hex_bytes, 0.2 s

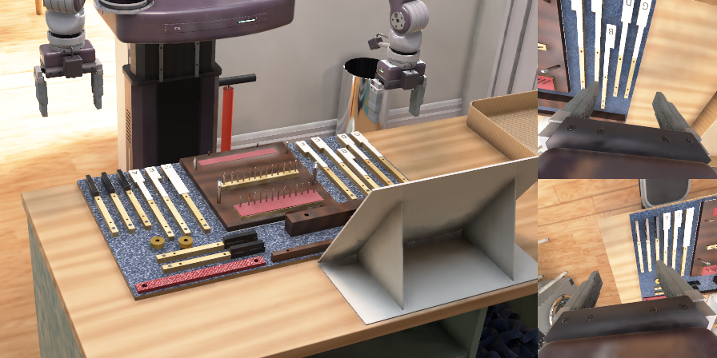R -331 814 1544, 0 100 0, 91 0 42, 94. L 333 897 1749, 0 100 0, 91 0 42, 94. Base. Camera 1919, 3 53 85, 100 -6 0

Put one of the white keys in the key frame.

7FC7F98E580080080000080D8098EA800800800000800800800
